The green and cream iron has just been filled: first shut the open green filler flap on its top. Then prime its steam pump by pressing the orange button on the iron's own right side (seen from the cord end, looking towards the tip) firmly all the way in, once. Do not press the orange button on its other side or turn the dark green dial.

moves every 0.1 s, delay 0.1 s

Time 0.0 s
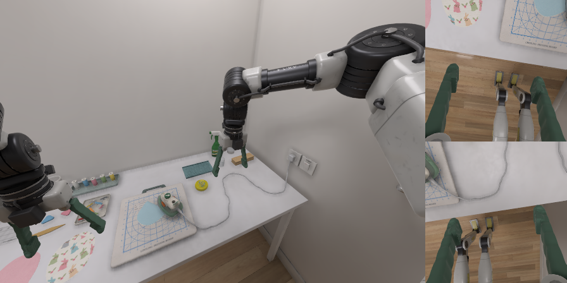C529 R519599366500600500592500540124e580502331 L408603301500600500592500540124e369509243

hold
R493505501502497500500
R482512502504493500500
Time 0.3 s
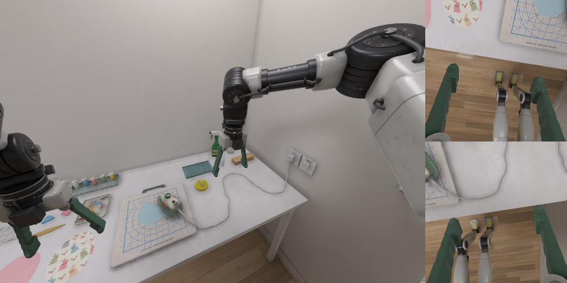C529 R518600366500600500592500540124e580502331 L408603301500600500592500540124e369509243

R471520504506490499500
R462527505508486499500
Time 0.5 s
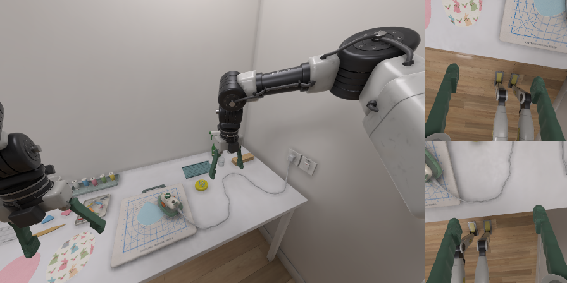C529 R513603366500600504589498546124e577503332 L407603301500600500592500540124e368509243

R457530506509484499500
R458531506510484500500e468521507
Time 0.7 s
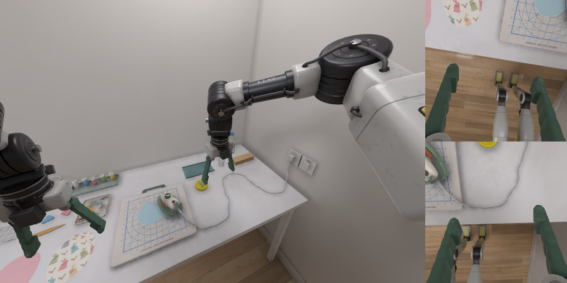C529 R505610367501599510583494556124e570506333 L408603301500600500592500540124e369509243

R459533505510484500500
R460534505510484500500
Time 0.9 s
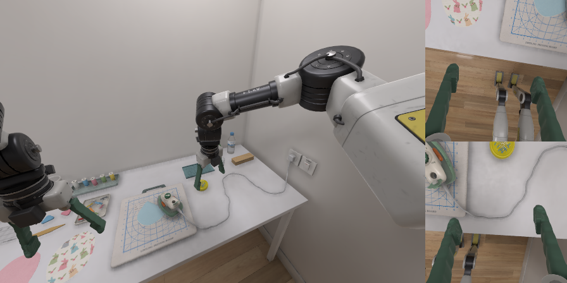C529 R495617369499599517575489565124e562510335 L408603301500600500592500540124e369509243

R463533505510485500500
R467531505509486500500
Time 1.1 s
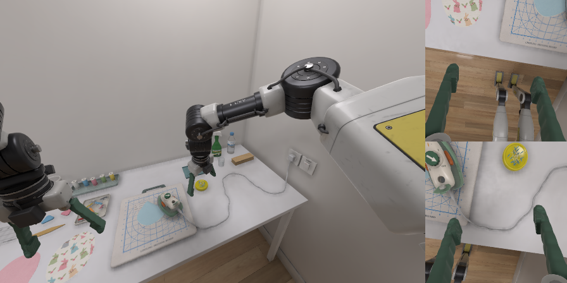C529 R486624370497597524567484573124e554515335 L407603301500600500592500540124e369509243

R474526504507488500500
R482520503506491501500
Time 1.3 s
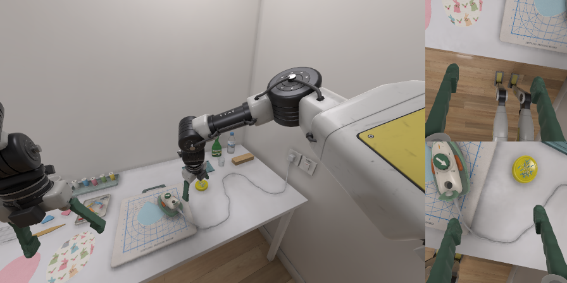C529 R481629370496596528561480577124e547520335 L408603301500600500592500540124e369509243

R490512502504495501500
hold
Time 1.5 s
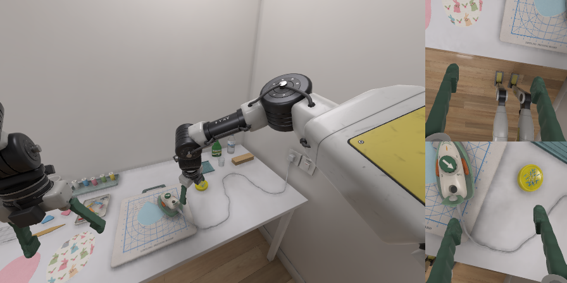C529 R476635371493594532554477580124e544523335 L408603301500600500592500540124e369509243

R500501500
hold
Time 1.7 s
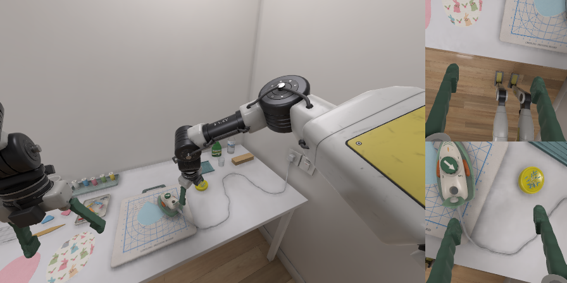C529 R476635371493594533554476581124e543524335 L408603301500600500592500540124e369509243

R500500500
R498505501
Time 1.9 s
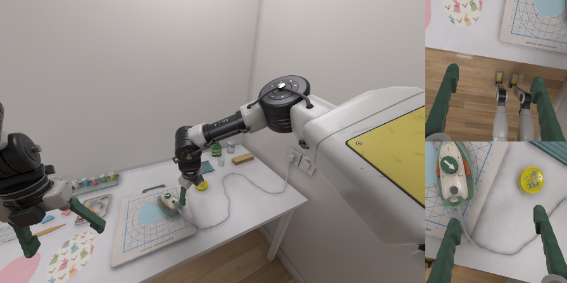C529 R476635371493594533554476581124e543524335 L408603301500600500592500540124e369509243

R495513501
R492517503
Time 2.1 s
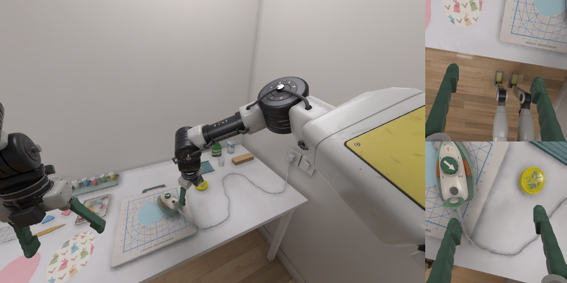C529 R475637371493594533554476581124e543525335 L408603301500600500592500540124e369509243

R489514507500499500500e490517500
R487507510e491518501
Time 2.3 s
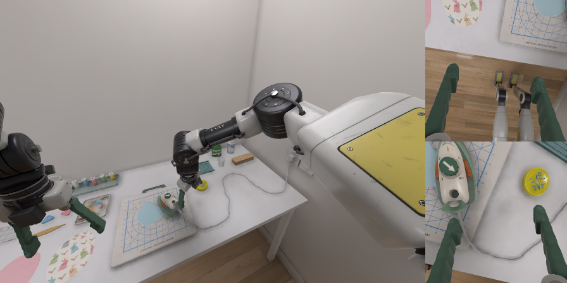C529 R473641372493594533554476581124e541528335 L408603301500600500592500540124e369509243

R486500511e490513499
R485498512
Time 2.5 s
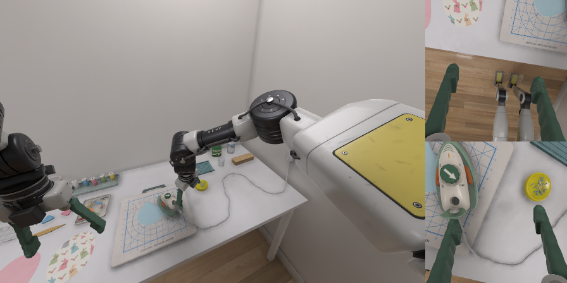C529 R471642374493594532554476581124e539532335 L408603301500600500592500540124e369509243

R484497513
R484499512
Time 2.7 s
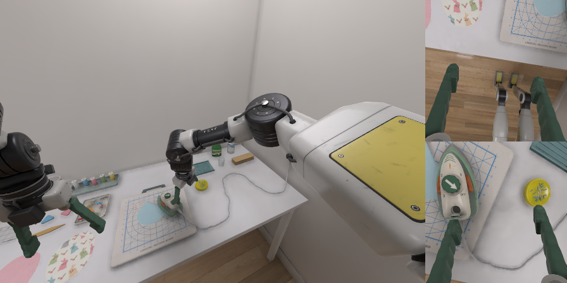C529 R467641377493594532554476581124e536533334 L408603301500600500592500540124e369508243

R485502512
R489507509
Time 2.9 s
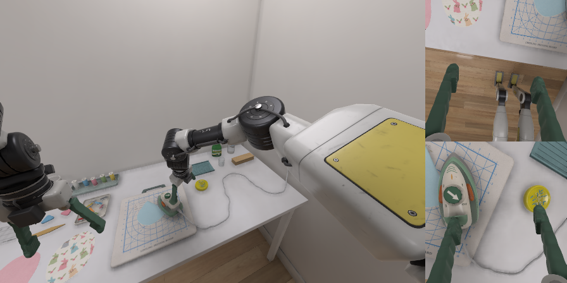C529 R464641380493594532554476581124e532535333 L408603301500600500592500540124e369508243

R493510505
R497509502
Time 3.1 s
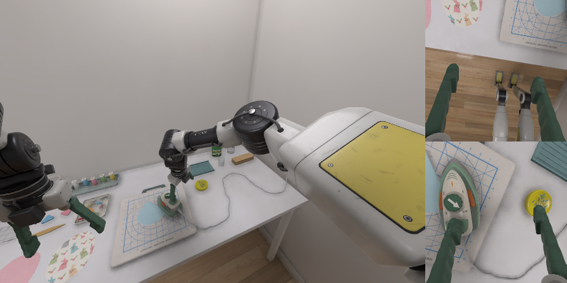C529 R461643382493594532554476581124e529537332 L408603301500600500592500540124e369508243

R499505501
R500499500
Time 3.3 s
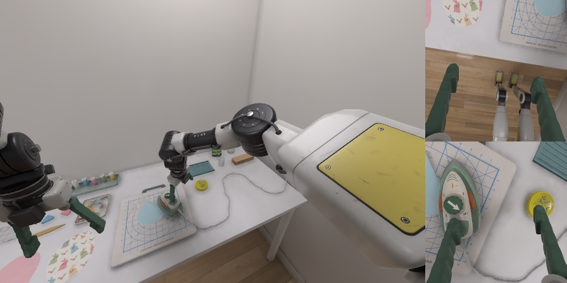C529 R461644382492594532554477581124e528539331 L408603301500600500592500540124e369508243

R499491499
R492488494502499500500
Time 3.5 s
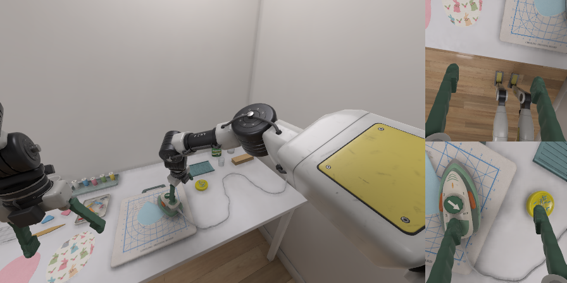C529 R460643382492594532554477581124e528539332 L408603301500600500592500540124e369508243

R483492485504497502500e496492497
R477500480505496504500e495496497
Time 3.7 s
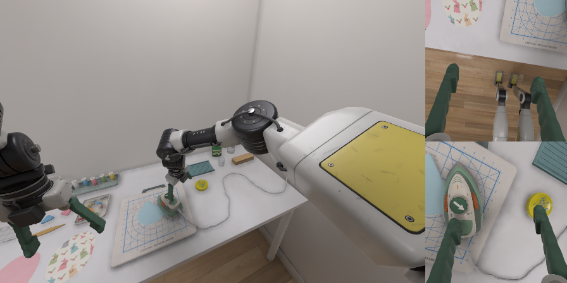C529 R458641380491594534553476581124e528537331 L408603301500600500592500540124e369508243

R477506481505495505500e495503499
R478513483505495504500e496508498
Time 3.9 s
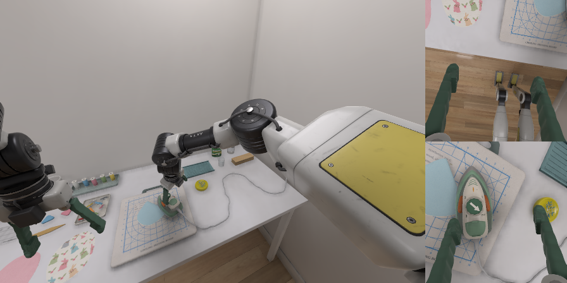C529 R453641376487592537551474582124e526536331 L408603301500600500592500540124e369508243

R478515486505495504500e494510497
R482517487504496504500e495512498
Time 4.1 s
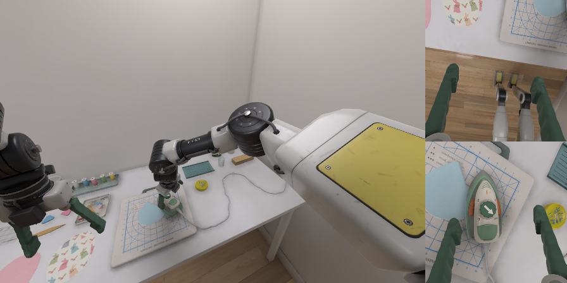C529 R448644372483590540548472583124e525538330 L408603301500600500592500540124e369509243

R486513490503497504500e495508498
R492509494502498502500e499505499
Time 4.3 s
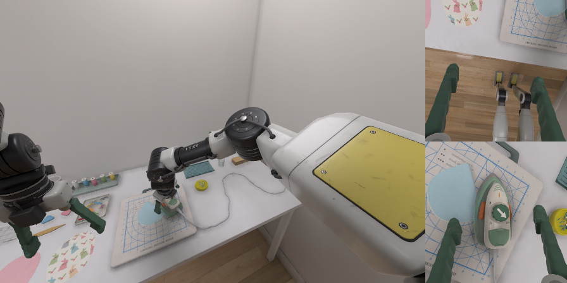C529 R444648369479588542547471584124e524540329 L408603301500600500592500540124e369509243

hold
hold
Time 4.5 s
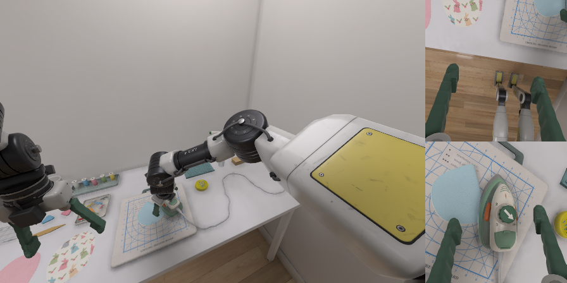C529 R443649368478587543546471584124e523542329 L408603301500600500592500540124e369509243

hold
R499501500500500500486
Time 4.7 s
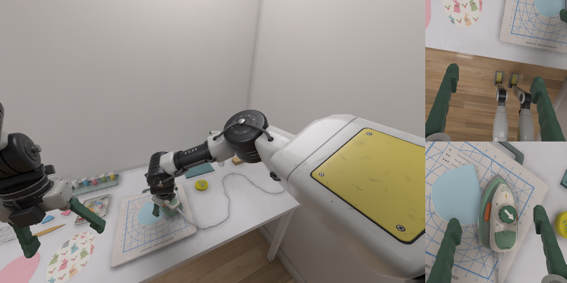C529 R443649368477587543546471584124e523542329 L408603301500600500592500540124e369509243

R497508504
R495516509500501500476
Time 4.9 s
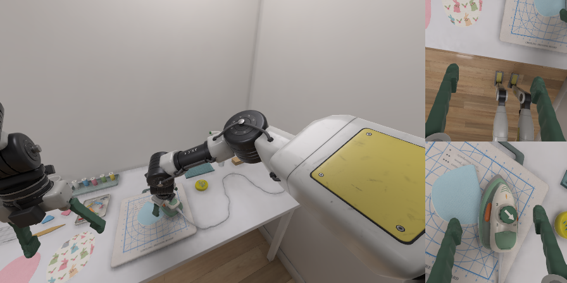C529 R442650369477587543546471584119e523542329 L408603301500600500592500540124e369509243

R494519510
R495518508500500500490e498523498
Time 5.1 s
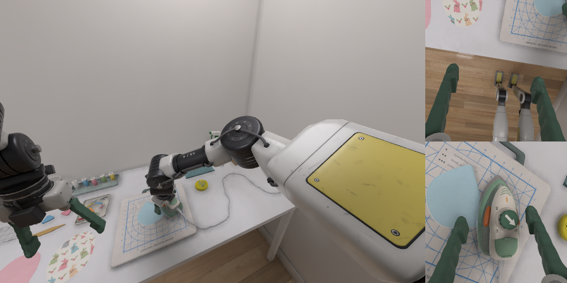C529 R441654371478588543547471583099e521545328 L408603301500600500592500540124e369509243

R497514506
R499509505
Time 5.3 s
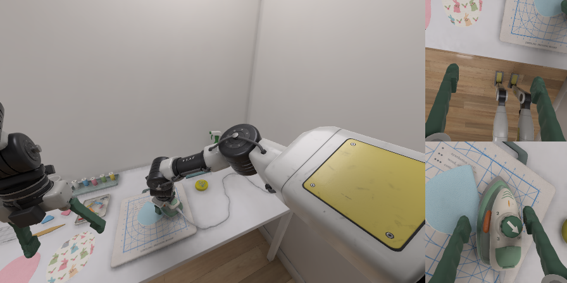C529 R441658372478588543547471584090e520550327 L408603301500600500592500540124e369509243

R499503503
R499502500
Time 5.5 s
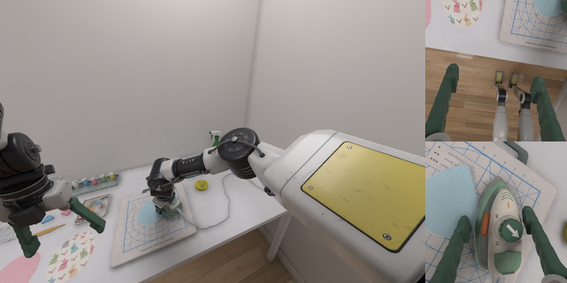C529 R440659374478588543547471584090e520553327 L408603301500600500592500540124e369509243

hold
R500500500500500500482
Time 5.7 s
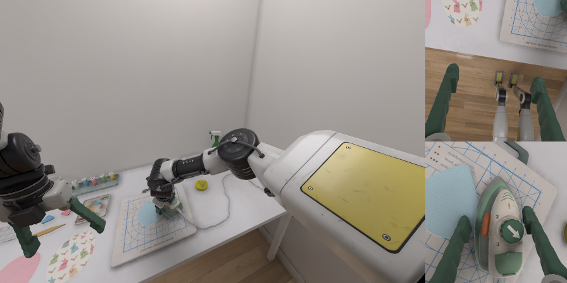C529 R440659373478588543547471584090e520553327 L408603301500600500592500540124e369509243

hold
hold
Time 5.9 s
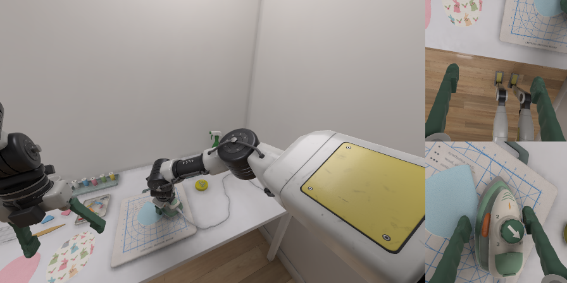C529 R440659374478588543547471584090e520553327 L408603301500600500592500540124e369509243

hold
hold
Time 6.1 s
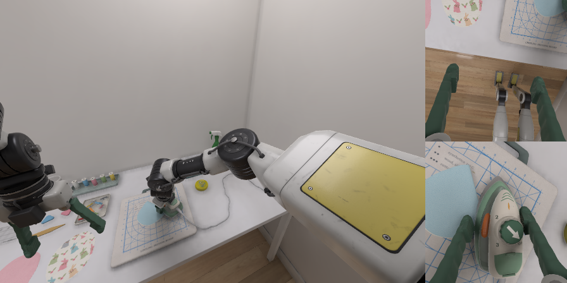C529 R440659374478588543547471584080e520553327 L408603301500600500592500540124e369509243

hold
hold
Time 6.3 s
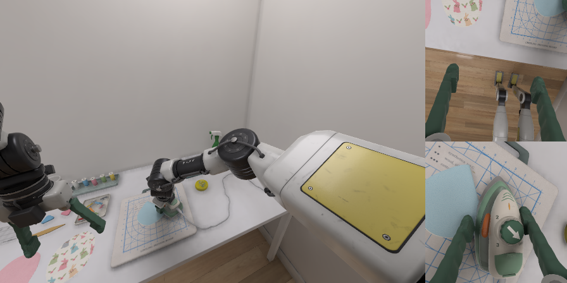C529 R440659373478588543547471584079e520553327 L408603301500600500592500540124e369509243

R500499500501500500493
hold
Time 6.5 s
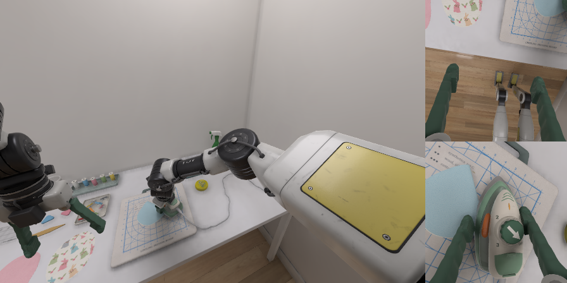C529 R440659373478588543547471584079e520553327 L408603301500600500592500540124e369509243

hold
hold
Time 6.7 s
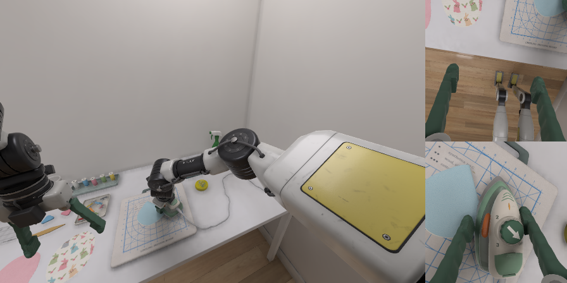C529 R440659373478588543547471584079e520553327 L408603301500600500592500540124e369509243

hold
R500500500500500500513
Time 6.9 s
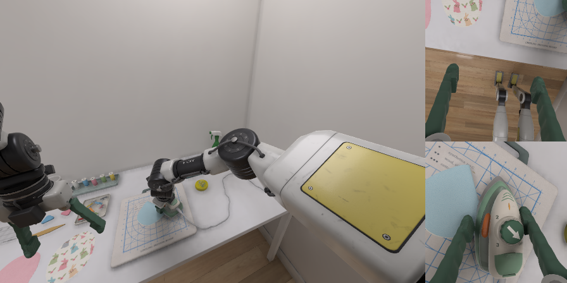C529 R440659373478587543547471584079e520553327 L408603301500600500592500540124e369509243

hold
hold
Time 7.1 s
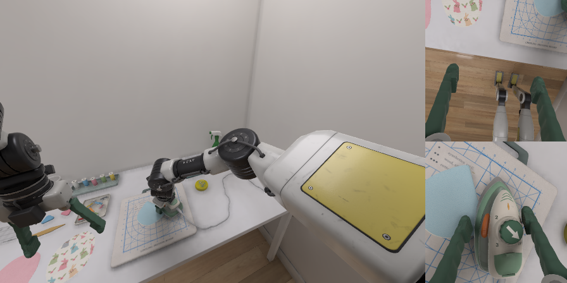C529 R440659374477588543547471584091e520553327 L408603301500600500592500540124e369509243

hold
R500499499500500500520
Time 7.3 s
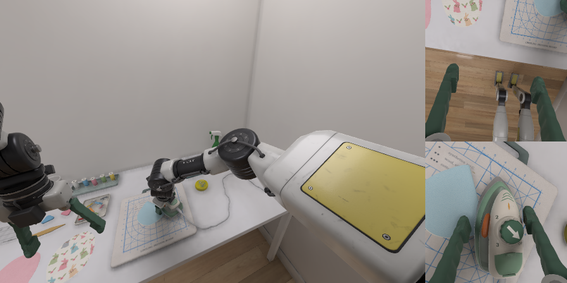C529 R440659374477588543547471584092e520553327 L408603301500600500592500540124e369509243

R501498499
R502493497500500500525
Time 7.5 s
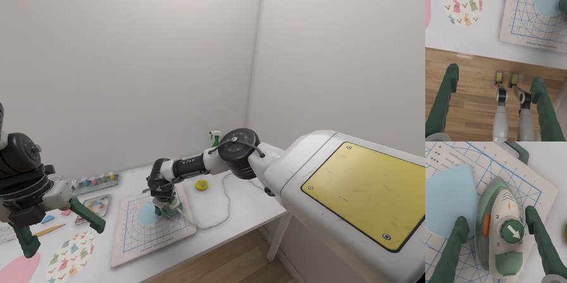C529 R440659373477587543547471584105e520553327 L408603301500600500592500540124e369509243

R504486493
R506476490
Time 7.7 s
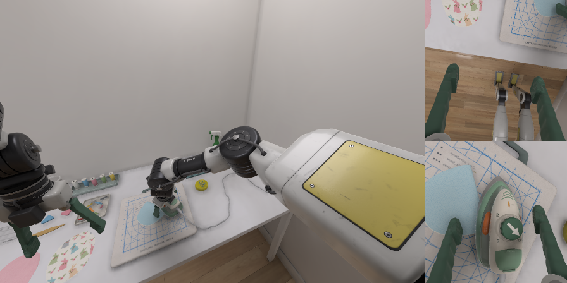C529 R440657372477587543547471584124e521552328 L408603301500600500592500540124e369509243

R507467487e510472506
R507461486e511468505
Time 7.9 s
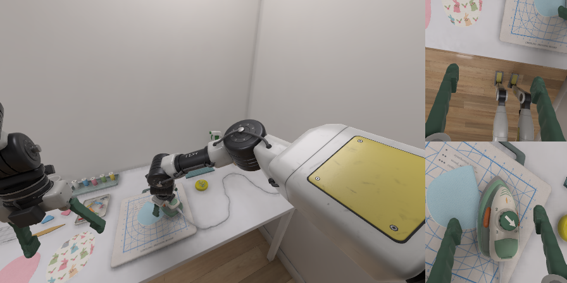C529 R442653370477587543547471584124e523548329 L408603301500600500592500540124e369509243

R507456488e510466503
R504457492
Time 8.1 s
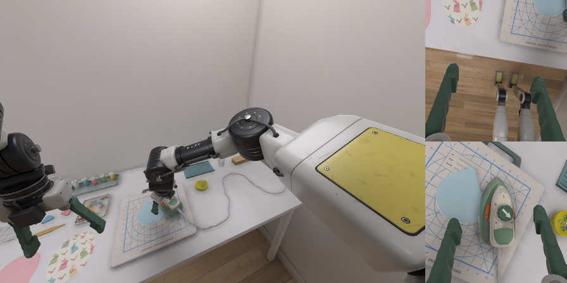C529 R443642367477587543547471584124e526541330 L408603301500600500592500540124e369509243

R501463498
R500476500
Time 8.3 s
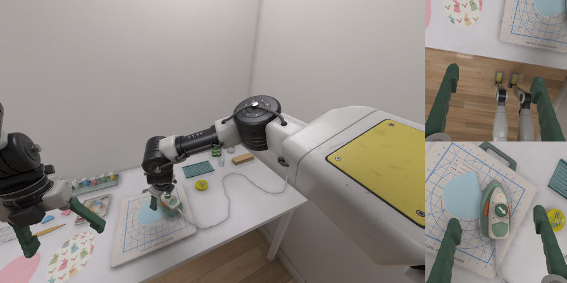C529 R444632365477587543547471584124e528534331 L408603301500600500592500540124e369509243

R500490501
hold
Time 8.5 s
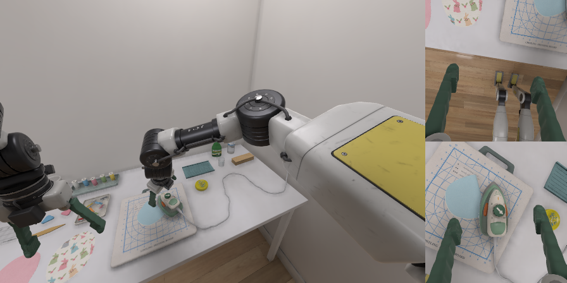C529 R444628365477587543547471584124e529530331 L408603301500600500592500540124e369509243

hold
hold
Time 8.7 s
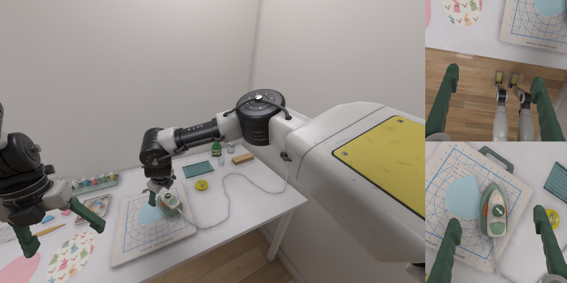C529 R444628366477588543547471584124e529530331 L408603301500600500592500540124e369509243

hold
hold
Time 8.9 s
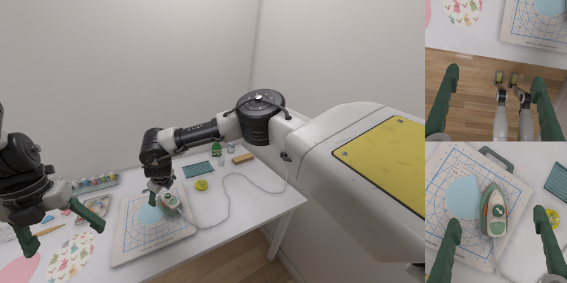C529 R444628366477588543547471584124e528530331 L408603301500600500592500540124e369509243

hold
hold
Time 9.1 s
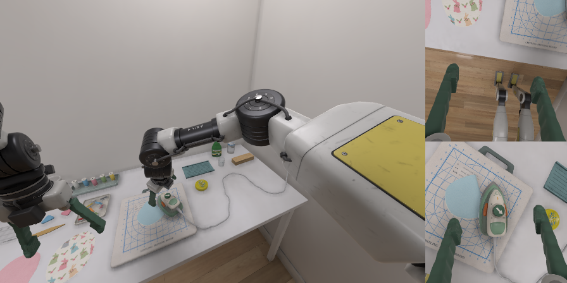C529 R444628366477588543547471584124e528530331 L408603301500600500592500540124e369509243

hold
hold
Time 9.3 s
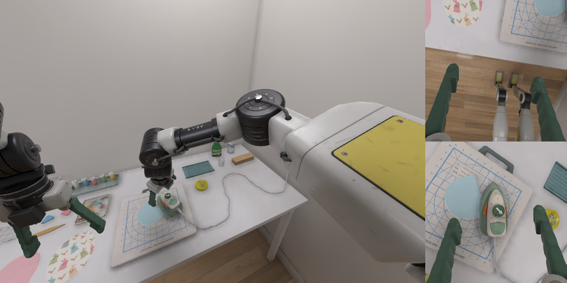C529 R444628366478588543547471584124e528530331 L408603301500600500592500540124e369509243

done
